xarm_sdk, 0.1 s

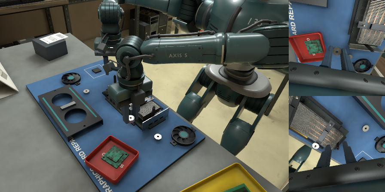R 428 -261 113, 0 1 -100, 73 -69 -1, 31. L 528 -53 99, 0 1 -100, -99 16 0, 21. Base. Camera 833 283 544, -57 -53 -63, -71 70 5
right.set_servo_cartesian([428.2, -260.6, 113.3, -179.6, -0.1, 46.6])
right.set_gripper_position(239)
left.set_servo_cartesian([527.7, -52.6, 98.7, 179.9, 0.5, -99.3])
left.set_gripper_position(165)
base.move(0.0, 0.0, 0.0)

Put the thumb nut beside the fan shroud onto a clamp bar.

right.set_servo_cartesian([453.1, -282.0, 107.8, -179.6, -0.2, 76.6])
left.set_servo_cartesian([522.8, -57.6, 98.7, 179.9, 0.5, -99.3])
left.set_gripper_position(0)
